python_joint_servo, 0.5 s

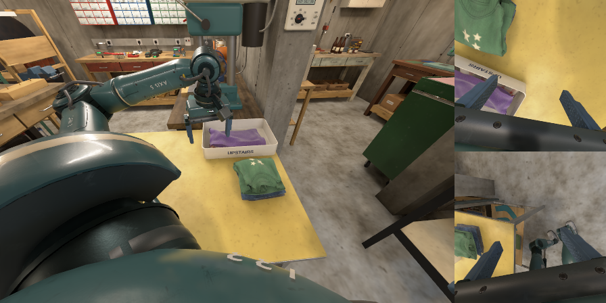R joints 70 76 -61 139 -89 78 85, 342 -211 1018, 23 30 -93, -35 -87 -36, 99. L joints 74 84 -56 125 -88 107 -78, 339 383 1053, 5 11 -99, -89 46 0, 107. Torso joints 406. Base. Head 45 41. Camera 89 59 1341, 54 53 -66, 70 -71 0
right.servo_j([1.230, 1.323, -1.071, 2.428, -1.561, 1.368, 1.490])
right.gripper.move(0.099)
left.servo_j([1.285, 1.473, -0.980, 2.185, -1.540, 1.869, -1.359])
left.gripper.move(0.107)
torso.move(0.406)
base.move(0.000, 0.000, 0.000)
head.move(0.779, 0.720)

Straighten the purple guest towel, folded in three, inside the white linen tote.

right.gripper.move(0.108)
left.servo_j([1.294, 1.618, -0.934, 2.417, -1.422, 1.851, -1.248])
